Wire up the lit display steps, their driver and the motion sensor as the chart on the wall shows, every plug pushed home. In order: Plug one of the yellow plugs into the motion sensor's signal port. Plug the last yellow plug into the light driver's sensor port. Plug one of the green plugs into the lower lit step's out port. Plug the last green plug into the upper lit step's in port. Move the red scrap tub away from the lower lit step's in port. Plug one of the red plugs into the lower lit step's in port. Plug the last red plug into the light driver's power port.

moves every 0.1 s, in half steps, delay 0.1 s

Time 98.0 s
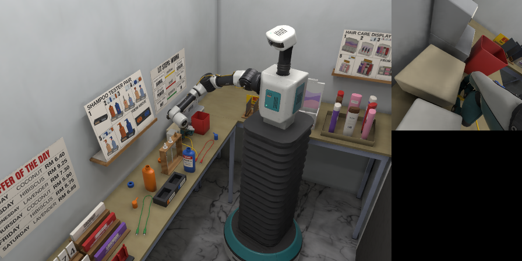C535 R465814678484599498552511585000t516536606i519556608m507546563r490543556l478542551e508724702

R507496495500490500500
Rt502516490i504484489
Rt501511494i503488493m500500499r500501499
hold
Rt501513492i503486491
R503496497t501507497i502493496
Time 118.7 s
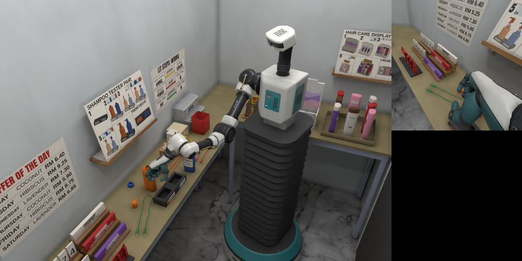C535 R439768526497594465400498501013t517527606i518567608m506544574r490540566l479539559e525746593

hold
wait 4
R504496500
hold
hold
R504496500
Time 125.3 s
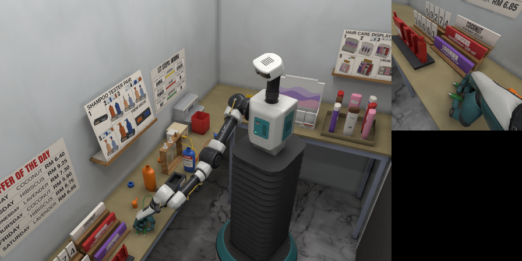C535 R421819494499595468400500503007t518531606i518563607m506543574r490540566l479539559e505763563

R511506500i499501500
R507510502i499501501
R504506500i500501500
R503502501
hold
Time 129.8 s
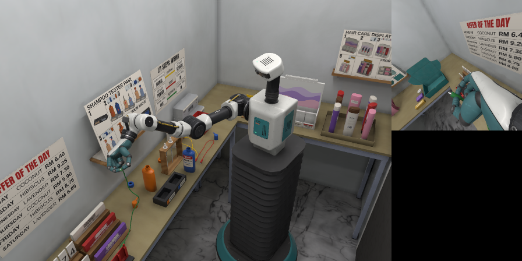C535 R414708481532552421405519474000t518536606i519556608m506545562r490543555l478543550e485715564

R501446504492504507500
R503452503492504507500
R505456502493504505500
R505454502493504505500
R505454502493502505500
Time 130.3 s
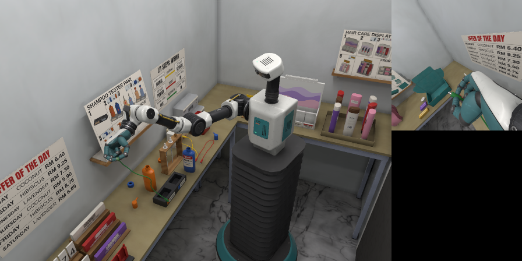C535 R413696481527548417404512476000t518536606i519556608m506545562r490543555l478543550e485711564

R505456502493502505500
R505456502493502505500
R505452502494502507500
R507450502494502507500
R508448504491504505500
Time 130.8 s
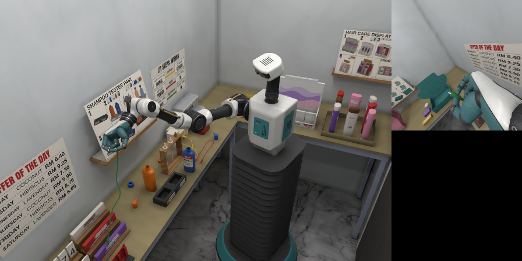C535 R413685481524545414403507477000t518536606i519557608m506545562r490543555l478543550e486706564

R508450504491504505500
R505462502493502505500
R505476502
hold
hold
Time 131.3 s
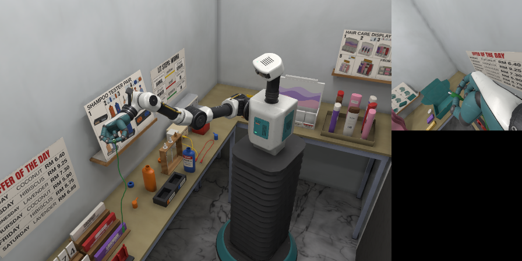C535 R413676482521541411402502479000t518536606i519557608m506545562r490543555l478543550e486702564

hold
hold
hold
R507498502
hold
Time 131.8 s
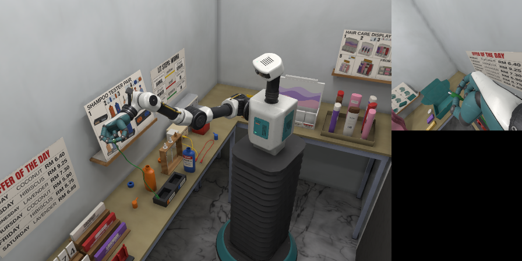C535 R413676482521541411402502479000t518536606i519556608m506545562r490543555l478543550e486702564

hold
hold
hold
hold
hold
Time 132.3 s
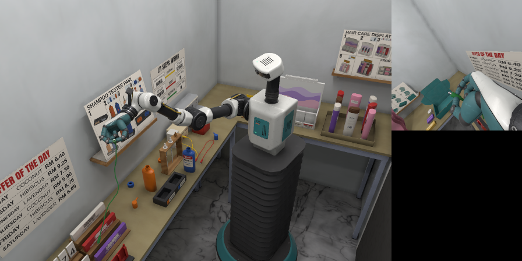C535 R413677482521541411402502479000t518536606i519557608m506545562r490543555l478543550e486703564

hold
hold
hold
hold
hold
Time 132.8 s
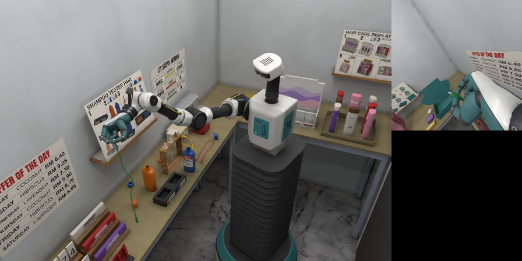C535 R413677482521541411402502479000t518536606i519556608m506545562r490543555l478543550e486703564

hold
hold
hold
hold
Rt501508497i501491495m500500501r500500501l500499501
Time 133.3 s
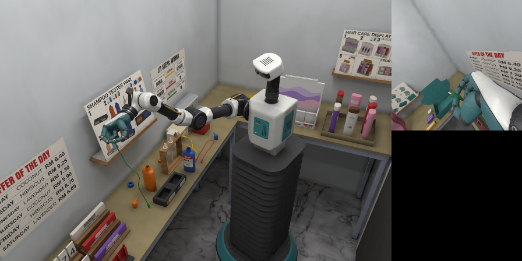C535 R413677482521541411402502479000t518536606i519556608m506545562r490543555l478543550e486703564

hold
hold
hold
hold
hold
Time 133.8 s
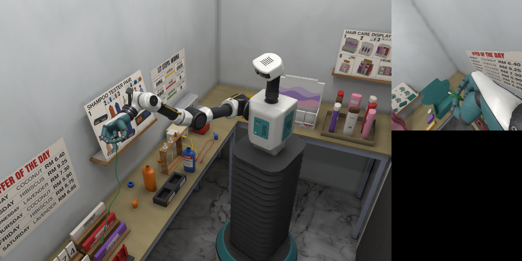C535 R413677482521541411402502479000t518536606i518556608m506545563r490543556l478542551e486703564

hold
hold
hold
hold
hold
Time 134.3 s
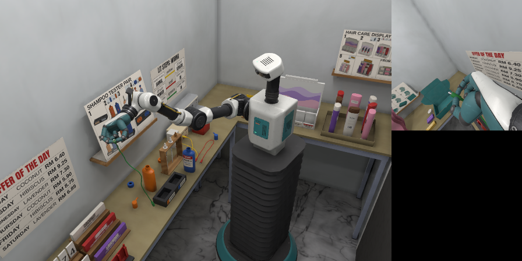C535 R413677482521541411402502479000t518536606i518556608m506545563r490543556l478542551e486703564

hold
hold
hold
hold
hold
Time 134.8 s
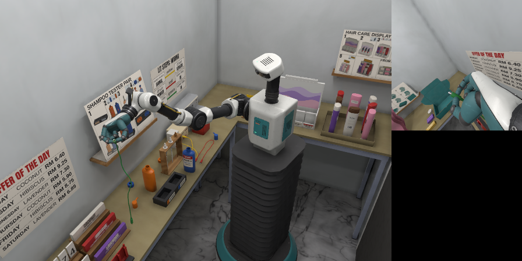C535 R413677482521541411402502479000t518536606i518556608m506545563r490543556l478542551e486703564

hold
hold
hold
hold
hold
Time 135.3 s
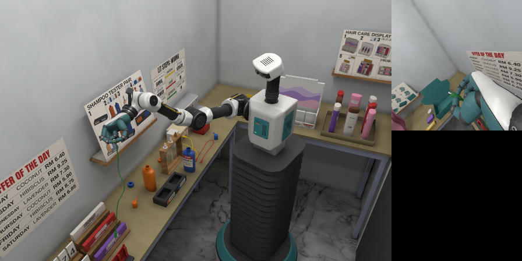C535 R413677482521541411402502479000t518536606i518556608m506545563r490543556l478542551e486703564

hold
hold
hold
hold
hold
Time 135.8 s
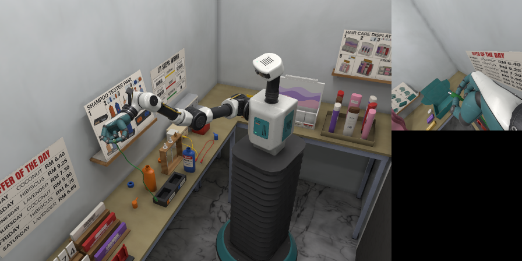C535 R413677482521541411402502479000t518536606i518556608m506545563r490543556l478542551e486703564

hold
hold
hold
hold
hold
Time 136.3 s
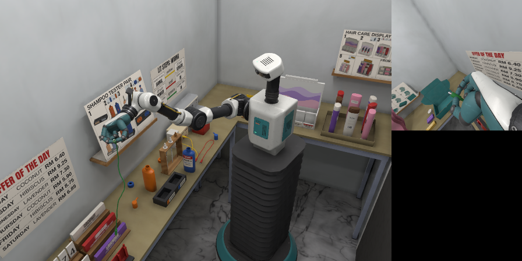C535 R413677482521541411402502479000t518536606i518556608m506545563r490543556l478542551e486703564

hold
hold
hold
hold
hold
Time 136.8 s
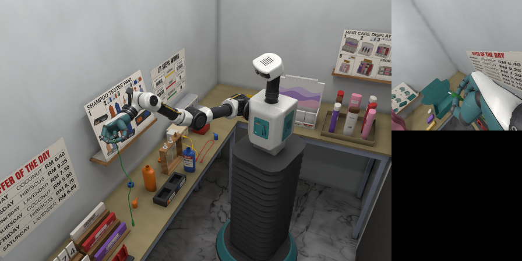C535 R413677482521541411402502479000t518536606i518556608m506545563r490543556l478542551e486703564

hold
hold
hold
hold
hold
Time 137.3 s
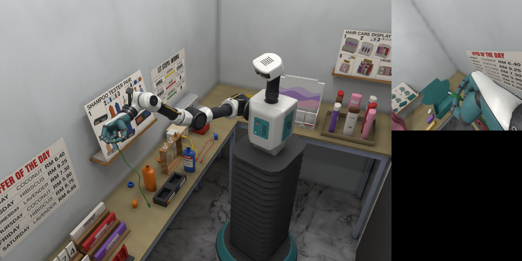C535 R413677482521541411402502479000t518536606i518556608m506545563r490543556l478542551e486703564

hold
hold
hold
hold
hold
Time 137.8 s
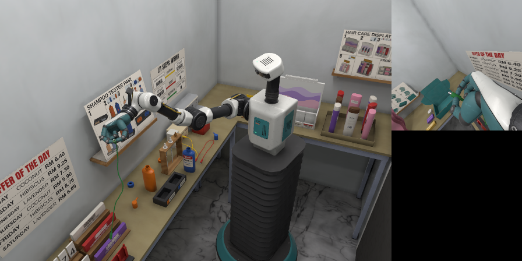C535 R413677482521541411402502479000t518536606i518556608m506545563r490543556l478542551e486703564

hold
hold
hold
hold
hold
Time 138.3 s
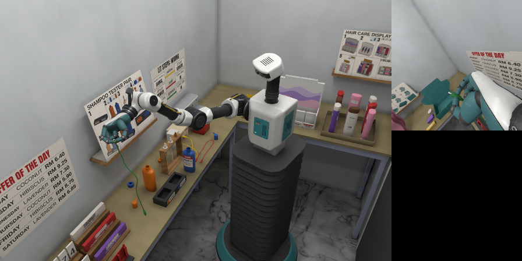C535 R413677482521541411402502479000t518536606i518556608m506545563r490543556l478542551e486703564

hold
hold
hold
hold
hold
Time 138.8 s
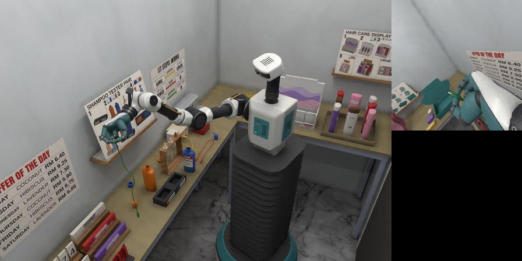C535 R413677482521541411402502479000t518536606i518556608m506545563r490543556l478542551e486703564

hold
hold
hold
hold
hold
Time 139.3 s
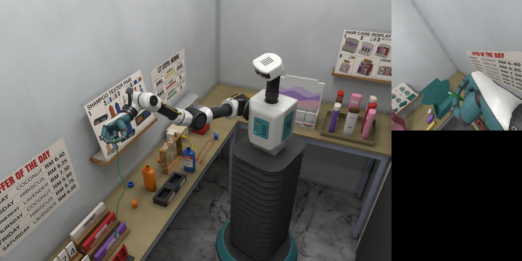C535 R413677482521541411402502479000t518536606i518556608m506545563r490543556l478542551e486703564

Rt500508496i502491494
hold
hold
hold
hold
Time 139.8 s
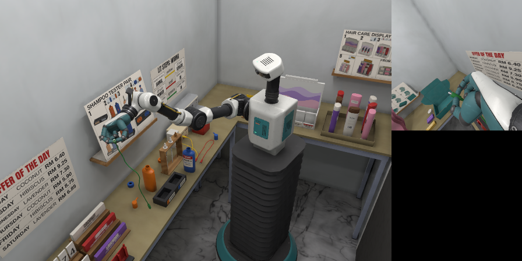C535 R413677482521541411402502479000t518536606i519556608m506545563r490543556l478542551e486703564

hold
hold
hold
hold
hold
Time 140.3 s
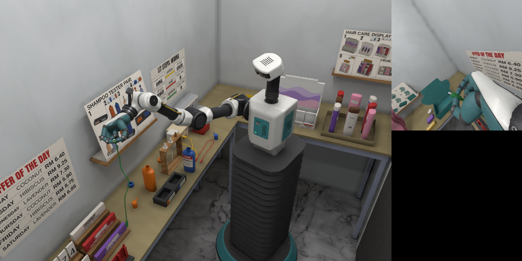C535 R413677482521541411402502479000t518536606i519556608m506545563r490543556l478542551e486703564

hold
hold
hold
hold
hold
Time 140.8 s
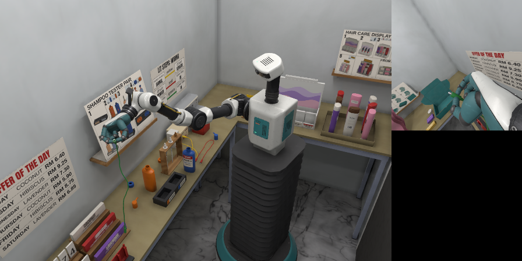C535 R413677482521541411402502479000t518536606i519556608m506545563r490543556l478542551e486703564

hold
hold
hold
hold
hold
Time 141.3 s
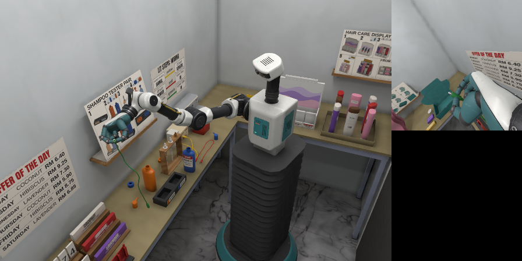C535 R413677482521541411402502479000t518536606i519556608m506545563r490543556l478542551e486703564

hold
hold
hold
hold
hold
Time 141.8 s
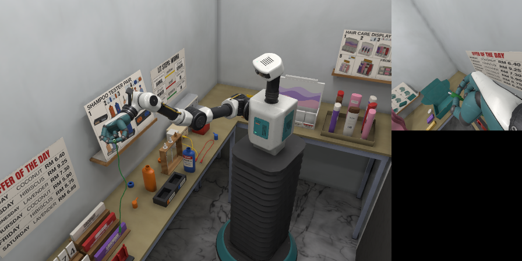C535 R413677482521541411402502479000t518536606i519556608m506545563r490543556l478542551e486703564

hold
hold
hold
hold
hold
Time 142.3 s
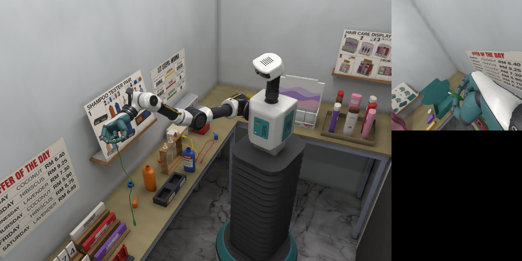C535 R413677482521541411402502479000t518536606i519556608m506545563r490543556l478542551e486703564

R506490504501502502500
R508484510504502505500
R513476517507502508500
R515468524508502510500
R516458532511506511500
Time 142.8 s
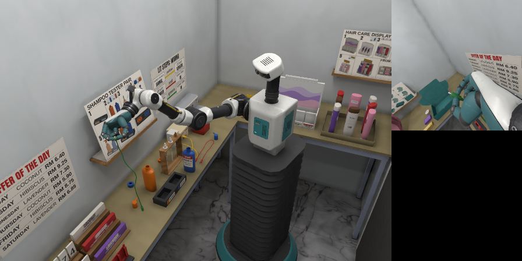C535 R414674484518544412402500480000t518536606i519556608m506545563r490543556l478542551e487702564

R517450541512508515500
R520440552513510517500
R521434563513512517500
R522426577513516519500
R526420588513520519500t500509495i502489493
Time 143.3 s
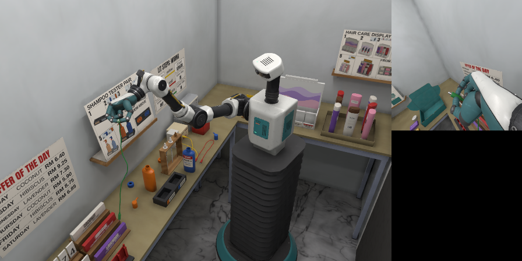C535 R417661497504554416401489488000t518536606i519556608m506545563r490543556l478542551e487700564

R529414602511526517500t501511494i503488492
R532410614506528517500t501513493i503486490
R535410628500532517500t502515492i504485489
R536412638496536517500t502517491i504483488
R541414645491538516500t502518490i504482487
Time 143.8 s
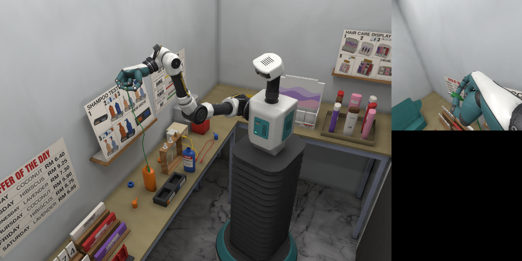C535 R422641525476556421404474511000t518536606i519556608m506545563r490543556l478542551e488695566

R543420650487540516500
R547426655482540515500
R549434659478542517500
R551438665477542517500
R551446665475542520500
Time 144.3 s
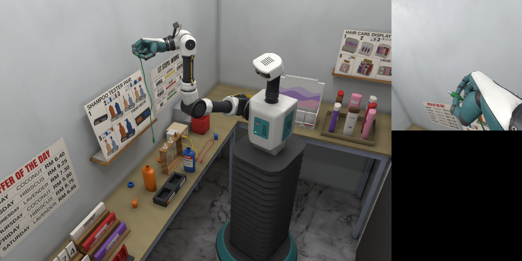C535 R431622564442539428418466547000t518536606i519556608m506545563r490543556l478542551e486690570

R551452667475542520500
R554460668476542522500
R556466667479544523500
R558472668481546522500
R560478666485546518500
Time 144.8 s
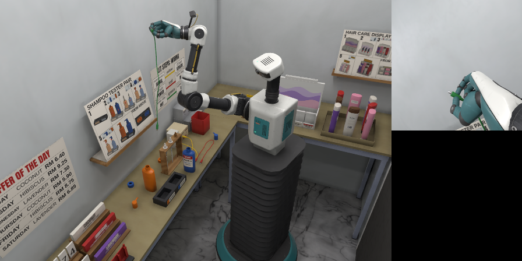C535 R442612607415513449448467579000t518536606i519556608m506545563r490543556l478542551e482685578

R561484663488544515500
R561492665492546512500
R563498662490546508500
R564506662490546502500
R566512661487544499500
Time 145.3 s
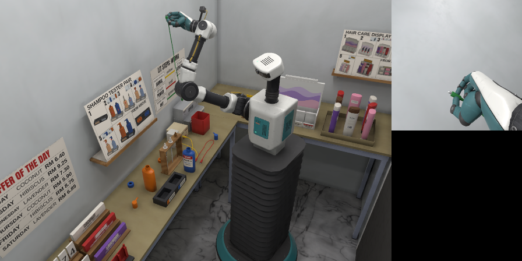C535 R455610650401500484485472595000t518536606i519556608m506545563r490543556l478542551e478679593

R568518658484542497500
R568522658482542496500
R568528660479542495500
R568532658475542496500
R569536658475544496500
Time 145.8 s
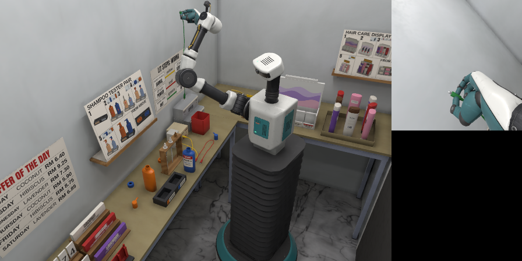C535 R471616692402505520519487597000t518537606i519556608m506545563r490543556l478542551e477673613

R570540653478544493500
R570544647481544488500
R566546638486544484500
R557546620492540479500
R550544605495536476500
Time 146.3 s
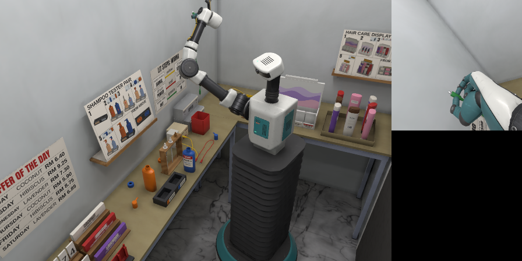C535 R488628731417520552553499585000t518537606i519556608m506545563r490543556l478542551e480670634

R543540593498530471500
R536536580499526468500
R530532568501522468500
R524530557503518467500
R519524546502514471500t501515491i503484488
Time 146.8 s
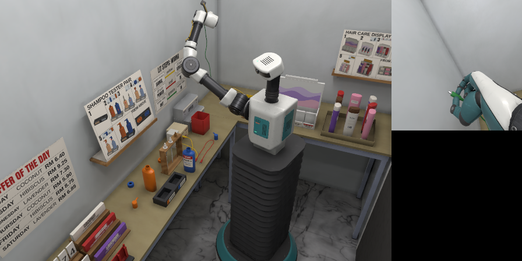C535 R498640754439539569569484571000t518537606i519556608m506545563r490543556l478542551e482674648

R515520535502510476500t500511494i502487491m500500499r500500499l501501499
R508512522501508480500t500506497i502491494
R507508512501506487500
hold
R502498499501500497500t501508496
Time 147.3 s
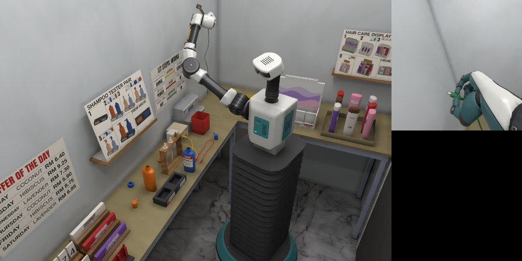C535 R501645763452548573570471565000t518536606i521556608m506545562r490543555l478543550e483678654

hold
R500496496500500500500
hold
hold
hold
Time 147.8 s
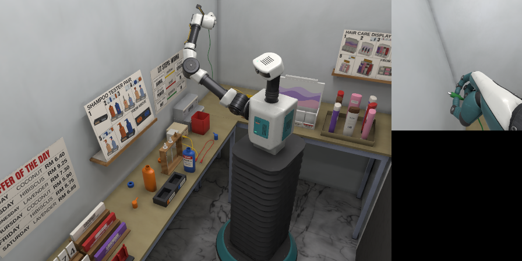C535 R502645763452549573570470565000t518536606i521556608m506545562r490543555l478543550e483679654

R498496494
R497496493 B500500499
R497496493
R495496493500498500500 B500500498
R493496492 B500500497
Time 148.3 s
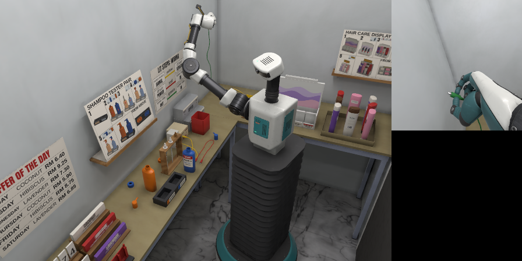C535 R501645763452549573570470565000t518536606i521556608m506545562r490543555l478543550e482679655

R490494491 B500500496
R490496491500498500500 B500500495
R488496490 B500500494
R487496488500496500500 B500500494
R484496487t502508496m500500501l500499501 B500500494
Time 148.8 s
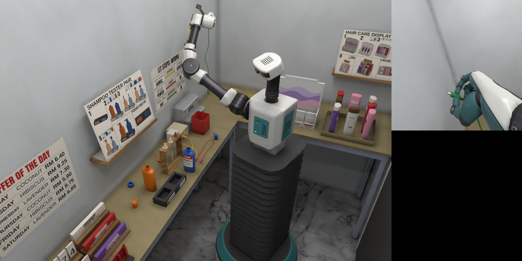C535 R502645763452549573570471565000t518536606i521556608m506545562r490543555l478543550e483680656

R482496487 B500500493
R480496486500496500500 B500500492
R477496485 B500500491
R479496484500496500500 B500500490
R477496483500496500500 B500500490
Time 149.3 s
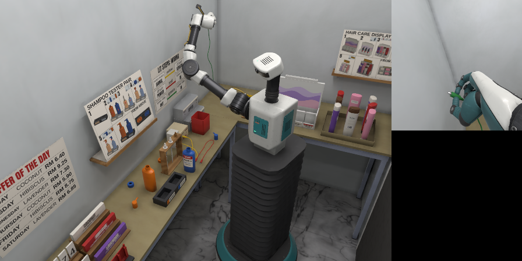C535 R501645763452549573570470565000t518536606i521556608m506545563r490543555l478542551e483683658

R474496482500494500500 B500500489
R472496483500494500500 B500500489
R472496483500494500500 B500500488
R470496481500494500500 B500500487
R467496480500494500500 B500500487
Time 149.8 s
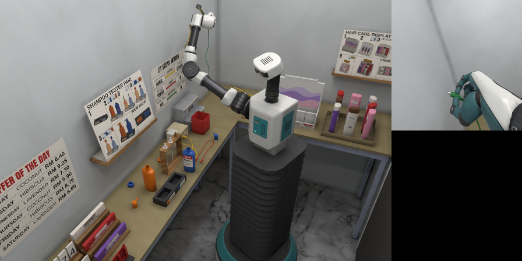C535 R502645763452549573569470566000t518536606i521556608m506545563r490543555l478542551e483686662

R466496478500494500500 B500500486
R464496477500494500500t502508497 B500500485
R464496477500494500500 B500500485
R461496476500492500500 B500500484
R461496476500492500500 B499500484
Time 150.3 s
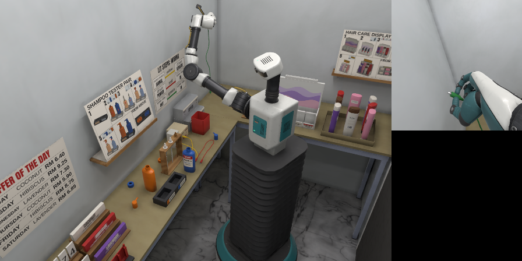C535 R501645763452549573570471565000t519536606i521556608m506545563r490543555l478542551e485691667

R459496477500492500500 B499500483
R459494477500492500500 B500500483
R457496476500492500500 B500500482
R453496473500492500500t503508496 B500500482
R453496473500492500500 B500500481
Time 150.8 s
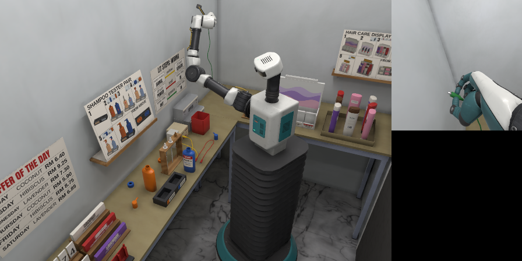C535 R502645763452548573570470565000t519536606i521556608m506545563r490543555l478542551e488696673

R453496473500492500500 B500500480
R452494473500490500500 B500500480
R452496473500490500500 B500500479
R448496470500490500500 B500500479
R448496470500492500500 B500500479
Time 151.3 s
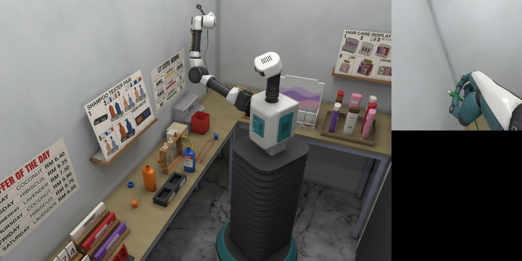C535 R502645763452548573570470565000t520535606i521556608m506545563r490543555l478542551e493700679

R446494469500490500500 B500500478
R446496469500490500500 B500500477
R446496469500490500500 B500500477
R446496471500490500500 B500500477
R444494470500490500500 B500500477
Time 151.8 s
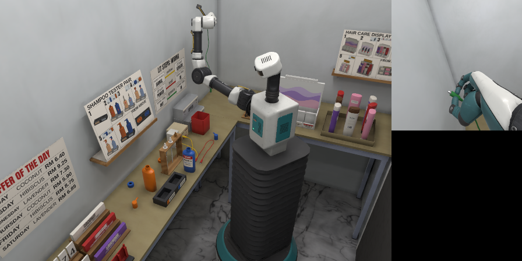C535 R502645763452548573570470565000t520535606i521556608m506545563r490543555l478542551e497703685

R443496468500490500500 B500500477
R441496467500488500500 B500500476
R441496467500488500500 B500500475
R441496469500490500500 B500500475
R441496469500490500500 B499500475
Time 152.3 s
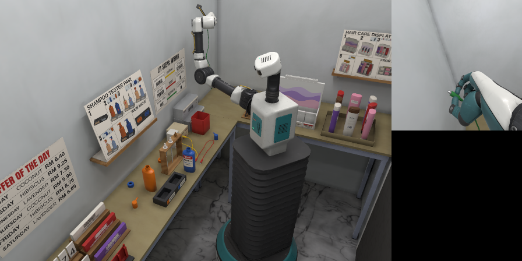C535 R502645763452548573570470565000t520535606i521556608m506545563r490543555l478542551e501705688

R439496467500490500500 B499500475
R439496467500488500500 B500500475
R439496467500488500500 B500500475
R438496465500488500500 B500500474
R438496465500490500500 B500500474
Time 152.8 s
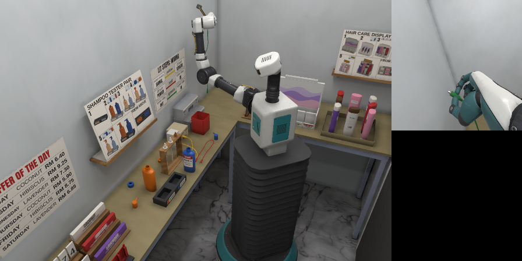C535 R502645763452548573570470565000t520535606i521556608m506545563r490543555l478542551e505705689

R441496467500490500500 B500500474
R439496467500490500500 B500500475
R439496467500488500500 B500500474
R438496465500488500500 B500500474
R438496465500488500500 B500500474
